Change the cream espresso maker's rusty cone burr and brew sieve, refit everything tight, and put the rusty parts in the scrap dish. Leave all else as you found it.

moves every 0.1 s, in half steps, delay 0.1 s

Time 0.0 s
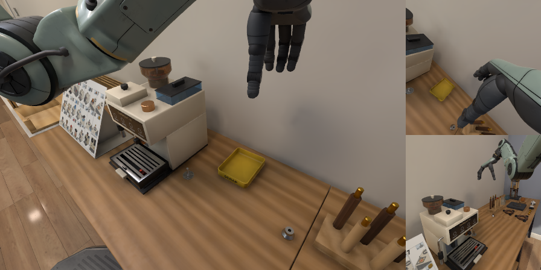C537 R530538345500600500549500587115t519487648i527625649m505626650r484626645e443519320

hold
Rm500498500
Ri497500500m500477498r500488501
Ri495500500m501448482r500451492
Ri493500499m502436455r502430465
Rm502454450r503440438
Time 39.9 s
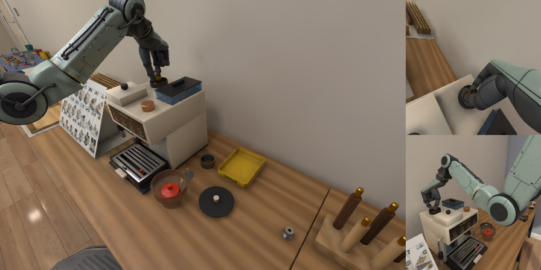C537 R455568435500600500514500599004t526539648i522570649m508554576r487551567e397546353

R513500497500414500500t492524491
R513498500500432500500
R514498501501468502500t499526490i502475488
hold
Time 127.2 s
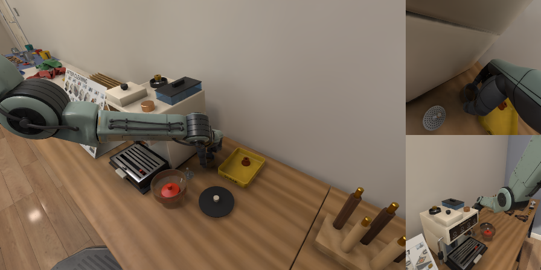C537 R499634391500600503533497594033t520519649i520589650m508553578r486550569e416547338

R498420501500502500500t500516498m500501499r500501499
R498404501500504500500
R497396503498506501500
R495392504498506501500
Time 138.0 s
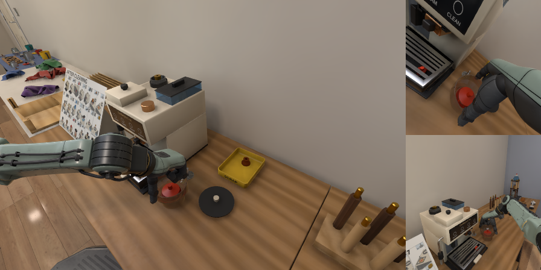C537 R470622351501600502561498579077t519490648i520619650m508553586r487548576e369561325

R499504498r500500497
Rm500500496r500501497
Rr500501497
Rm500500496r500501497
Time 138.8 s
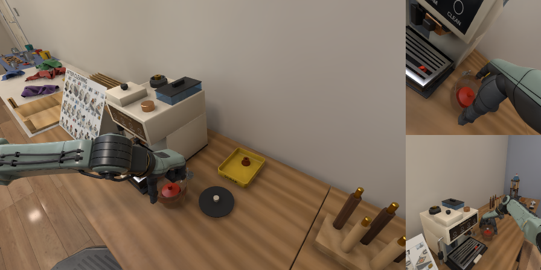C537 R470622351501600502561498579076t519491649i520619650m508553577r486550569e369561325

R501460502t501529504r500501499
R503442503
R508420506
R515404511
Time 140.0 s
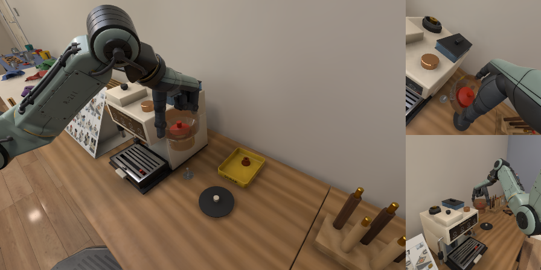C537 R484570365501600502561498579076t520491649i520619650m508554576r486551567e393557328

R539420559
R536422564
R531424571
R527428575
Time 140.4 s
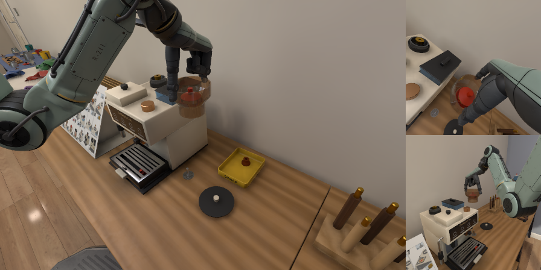C537 R492552378500600502561498579076t520491649i520619650m508554576r486551567e410550335

R518434579
R507438583
R491444589
R478452592
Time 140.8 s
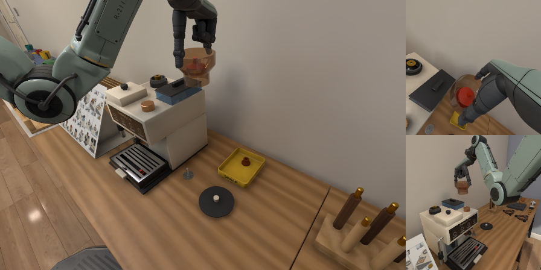C537 R495540394500600502561499579076t520491649i520619650m508554576r486551567e422542345

R461464590
R446474588
R432486581
R425498572
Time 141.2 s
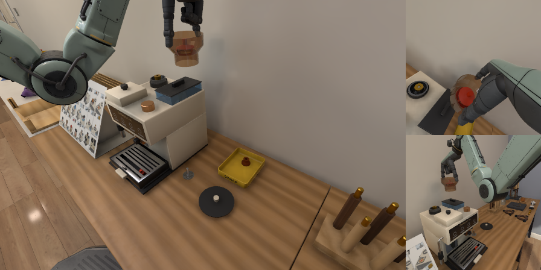C537 R485531416501600502561498579076t520491649i520619650m508554576r486551567e422538357

R417510563
R413520555t499530504
R417534544
R426544534
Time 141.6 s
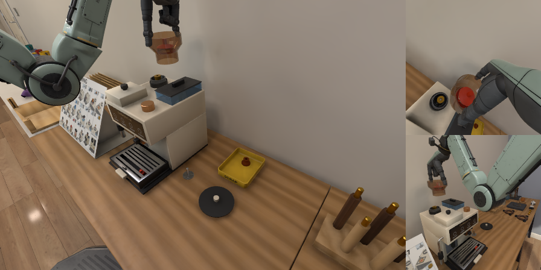C537 R467534430501600502561498579076t519491649i520619650m508554576r486551567e411542364

R446554523
R466558513
R485556504
R496548501
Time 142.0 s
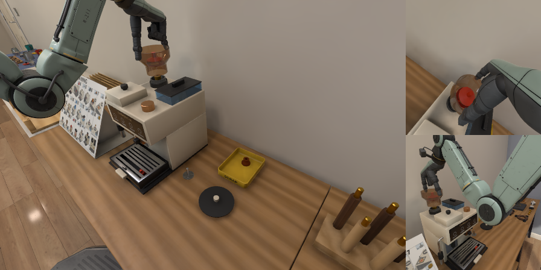C537 R456546434501600502561498579076t519491649i520619650m508554576r486551567e399548361

R500528500
hold
hold
Rt501530504
hold
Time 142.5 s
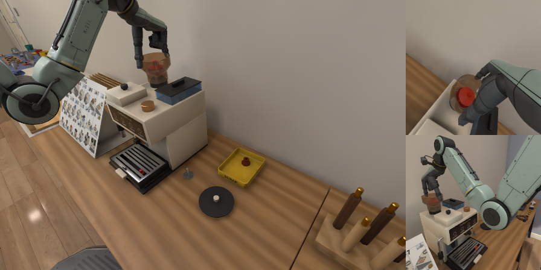C537 R456552434501600502561498579076t519491649i520619650m508554576r486551567e396551358

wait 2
R499502498
R499504498
R500508500
R500510500
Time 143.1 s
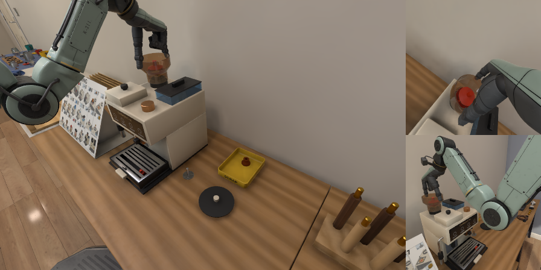C537 R456552434501600502561498579076t519491649i520619650m508554576r486551567e396551358

R499510498
R500508500
R500508500
R500510500
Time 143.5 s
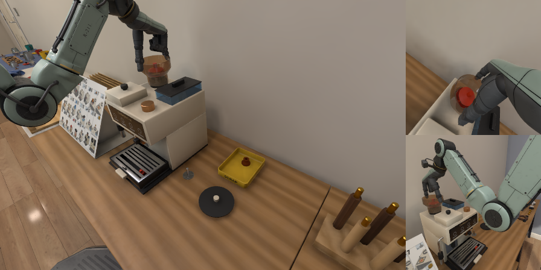C537 R456554434501600502561498579076t519491649i520619650m508554576r486551567e395551357

R500510500
R499508498
R499508498
R500508500
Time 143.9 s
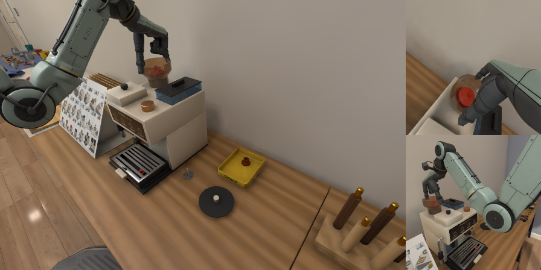C537 R456556434501600502561498579076t519491649i520619650m508554576r486551567e394552356

R500498500
hold
hold
hold
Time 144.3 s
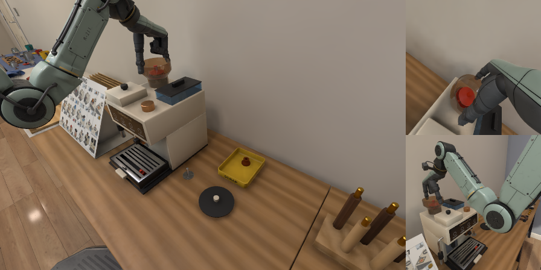C537 R456557434501600502561498579076t519491649i520619650m508554576r486551567e394552356

hold
hold
R502510499t502530504i501472503
R502518499
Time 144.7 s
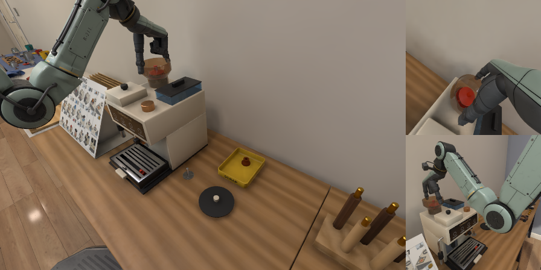C537 R456556434501600502561498579076t519491649i520619650m508554576r486551567e394552356

R500526497
R500534500
R500540500t500530504i501471503
R500546500
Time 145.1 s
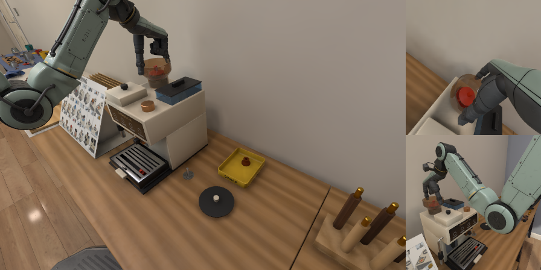C537 R456557434501600503561497579076t520491649i519618650m508554576r486551567e394552356

R502546499
hold
hold
R502530499
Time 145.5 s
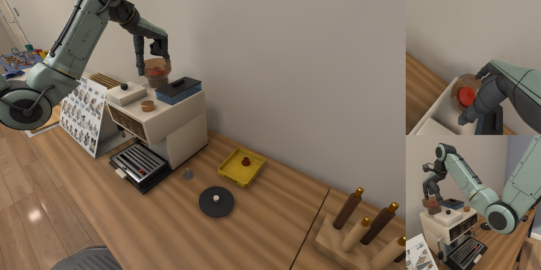C537 R456558434502600503561497579076t519491649i519619650m508554576r486551567e394552356

R502516499
R502504499
R502494499
R502492499
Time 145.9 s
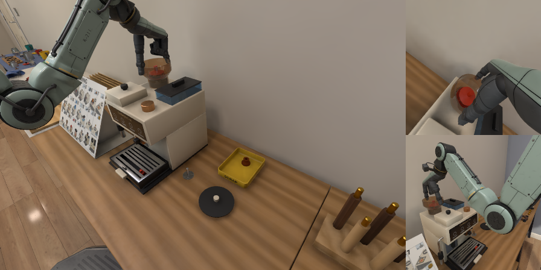C537 R456557434501600502561498579076t519491649i519619650m508554576r486551567e394552356

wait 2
Rt500515503i500485503
R502496499t499500500i500499500
Rt500499500i500501500
R500494500
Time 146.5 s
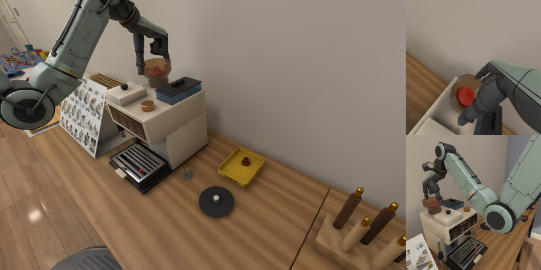C537 R456557434501600502561497579078t520490648i520620650m508554576r486551567e394552356

R500496500t500501500
R499502498t500501500i500499500
R499502498t500498499i500503499
R500498500t500497499
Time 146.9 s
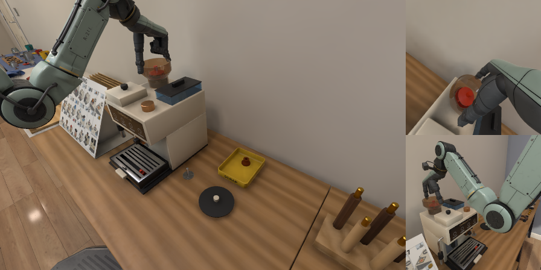C537 R456556434501600502561498579079t520489648i520621650m508554576r486551567e394552356

R500482500i500503499
R499468498t500499500m500499505r500498505
R500466500m500498508r500499506
R500472500m500498509r500499506
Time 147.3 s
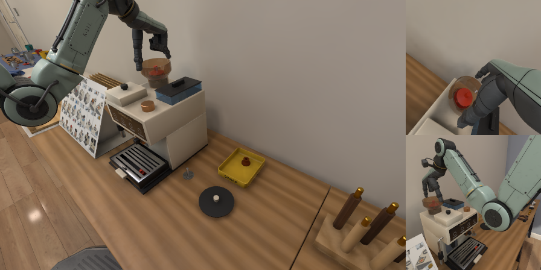C537 R456553434501600502561498579084t519486647i520625648m508553577r487551568e396551358

R500482500m500500507r500499507
Rm500501505r500499506
Rr500499505
Rm500500502
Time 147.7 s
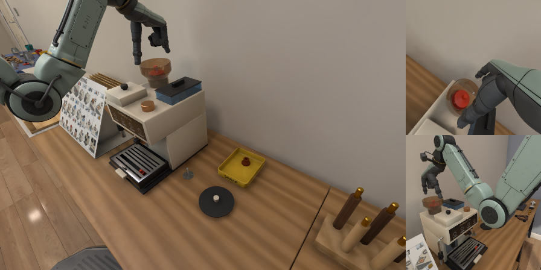C537 R456548434501600502561498579083t519486647i520625648m508552587r487549577e398550360

hold
hold
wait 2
R517496489t500502501i500493502
R536494472t500505502i500489502
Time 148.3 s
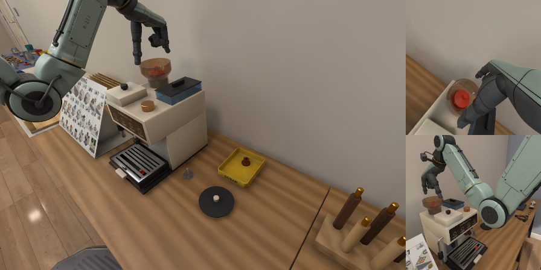C537 R457548434501600502561498579083t519487647i520625648m508552589r487548579e398550360

R555500453t500508501i500487501
R568510437t500510501i500488500
R571516426t500510500i500490500
R570522422t500511500i500490500
